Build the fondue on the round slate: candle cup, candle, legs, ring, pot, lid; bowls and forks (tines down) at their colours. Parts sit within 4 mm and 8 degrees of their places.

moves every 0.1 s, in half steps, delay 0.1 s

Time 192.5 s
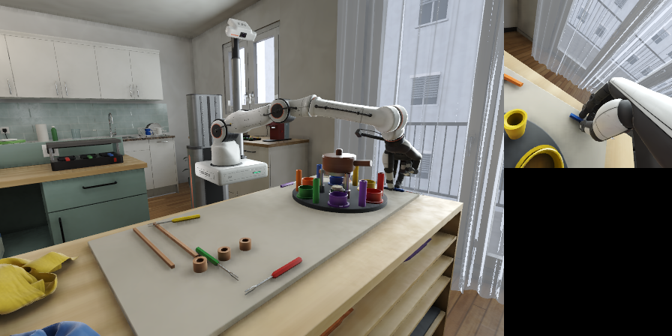C512 R638572492499600499577501563002t521553677i534576678m509577678r486560582l469559574e534499529

Rt500498500i500503500m500503500
R496496500t500497500i500503500m500503500
R496482502t500491500i501513500m500509500r500498503l500499502
R498466502t500493500i500512500r501496505l500499505
R498450502t500497500i500507500r500498509l500498504
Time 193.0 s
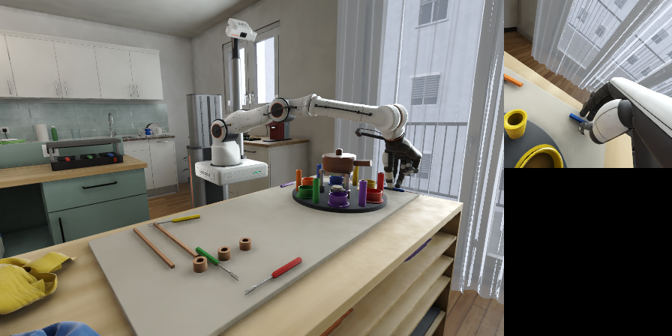C512 R638571492499600499577501563017t521546677i534585678m509584677r486559583l469558575e533498529

R496444502l502497505
R496450500r500501505l501498504
R496464500r500500503l501499504
R496482502r500500502
Rl500500502
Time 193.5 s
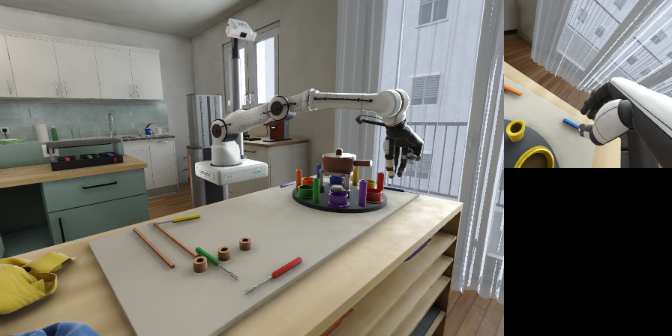C512 R638559492500600498578501563022t521545677i534588678m509588678r486557593l470555582e533497530

Rr500500501l500500502
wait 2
Rt500494501i500509502m499495497
Rt499475504i497528505m498480480
Rt500457502i494546502m499472453
Rt501453499i491544497m500484443
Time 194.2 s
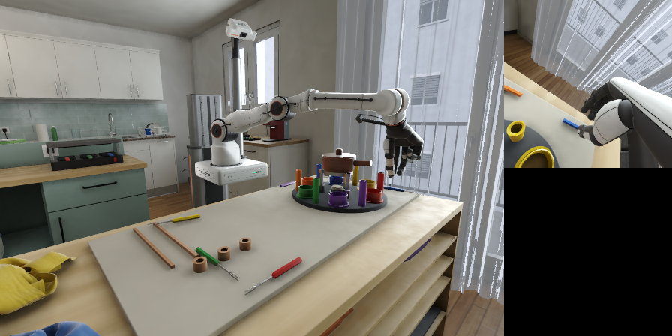C512 R638559492499600499577501563032t521537678i534600681m508580671r486557594l469555584e533497530

Rt501463495i493531494m501497455
Ri493515495m501501476
Rm501499490
hold
Ri500499500
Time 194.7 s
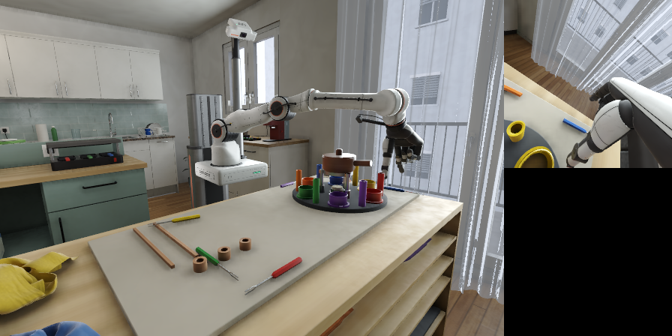C512 R638559492499600499578501563097t522485675i522646677m509562607r486557594l469555584e533497530

R498494500500506500500t500505501i500493501
R498490500500516498500t500511501i500489500
R496486502502526496500t500513501i500493499
R494482500502536494500t500513500i500495498
R494482498502548492500t500512500i500493499
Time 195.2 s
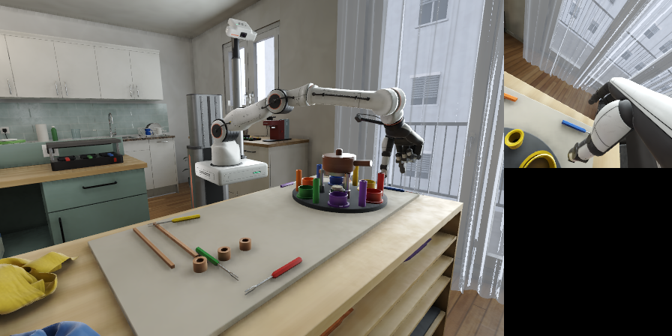C512 R638558492500600500584500554081t522495677i521633679m509562606r486557594l469555584e530487532

R496480498504558492500t500512500i500488500
R496488498505566490500t500512500i500487500
R496500496505574490500t500511500i500487500
R494508496505574490500t500510500i500488492
R496508498505566490500t500509495i501488485
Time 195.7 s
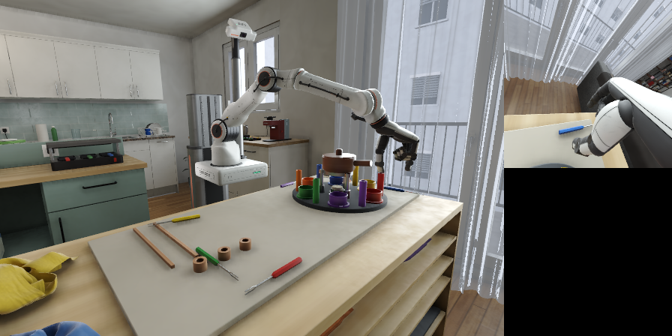C512 R638555491507600503600492501054t522514677i521617678m509562606r486557594l470555584e520464541

R496508500502556492500t500509488i502489480
R496506502500544494500t500509484i502490487
R498506502500536496500t500504491i502490494
R498504502500530496500t501505489i501491499
R498504502500526496500t502509493
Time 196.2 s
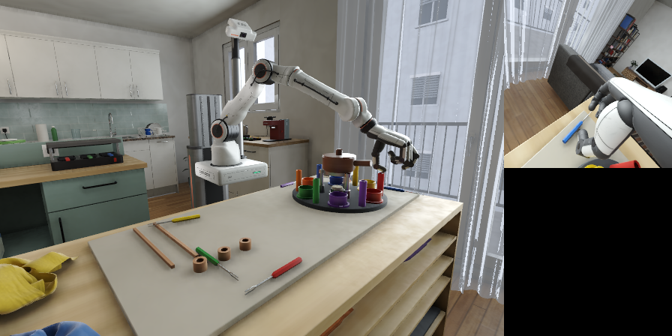C512 R638558491516599502588487454030t522528662i524597657m509562606r486557594l470555584e517456549

R496502502500524498500t502511494
R496504502500522498500t501509498
R498500500500522498500t500503500
R498502500502522498500t499497499i500497499m500500498r500500499l501501499
R498502500502524498500t501500500i500499500m500501500r499500500l501501500
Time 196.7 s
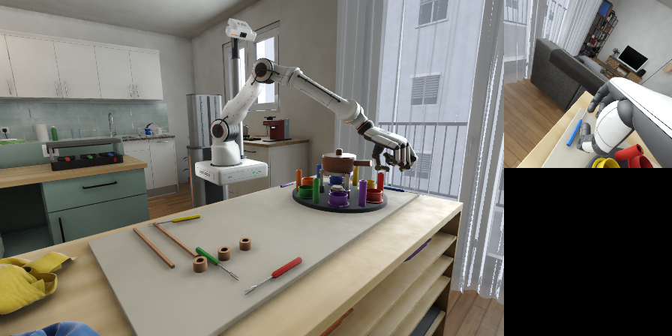C512 R638559491519598500575486435015t524540655i525591657m509561606r486557594l470555584e517455552

R496504502502526498500t500500499i500499500r499500500
R498504502500530496500t501504499i501498499m500500499r500500498l500500499
R498504500502536496500t500503500i500501500m500500501r501500500l500500501
R498506502502546494500
R498510502504558492500i499501501r500500501
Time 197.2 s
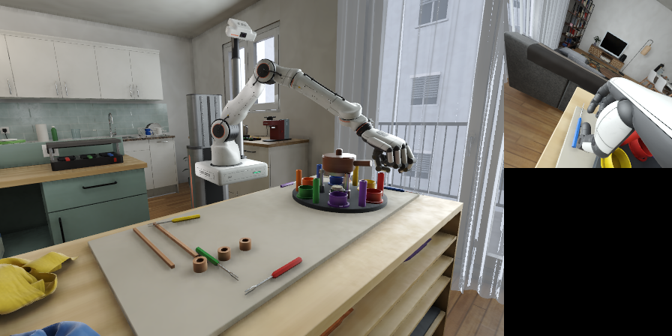C512 R638561491522598498555486418013t524541654i525589656m509562604r486557593l470556584e519455555

R498514504504570492500
R498516502506582492500t500501500
R498518504506584492500
R498522504506586492500
R498522504506580492500
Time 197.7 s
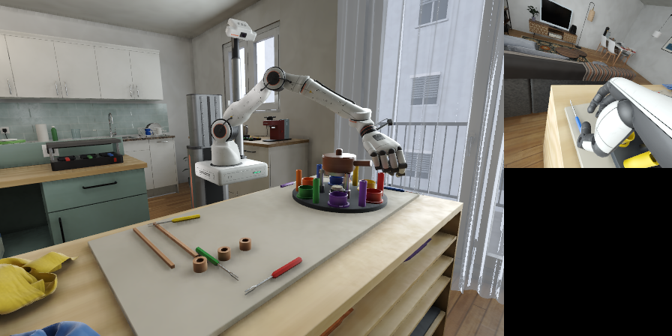C512 R638564490526596488492490401013t524543654i524591657m509562606r486557594l470556585e530465560

R500522506508572492500
R498520506508562494500
R498520506506552496500
R498520504504538496500
R498524504504524496500
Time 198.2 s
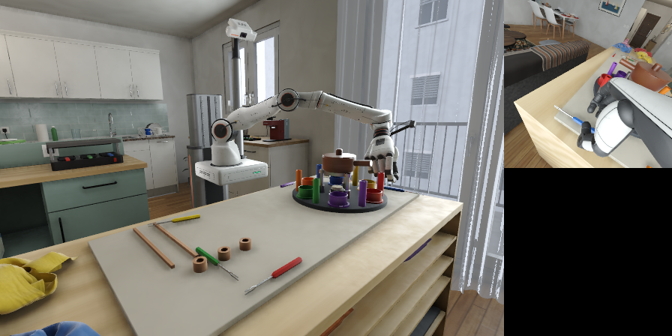C512 R638569490522595478434498425012t524543654i524591657m509562606r486557594l470556585e545489559

R496516502502510498500
R496506502502504500500
hold
hold
R498508500i500498499
